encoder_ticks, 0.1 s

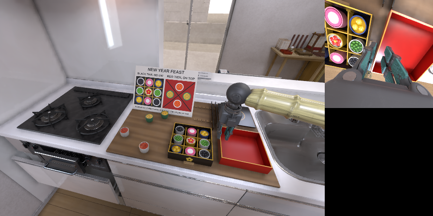R joints 97 55 83 117 93 87 68, 653 -223 119, 0 0 -100, -12 -99 0, 24. Torso joints 643. Base. Camera 136 10 654, 78 10 -61, 13 -99 0
3148,2678,2993,3385,3103,3035,2826,24,643,0,0,2048

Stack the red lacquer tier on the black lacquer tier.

3142,2678,2986,3385,3094,3026,2827,24,643,0,0,2048
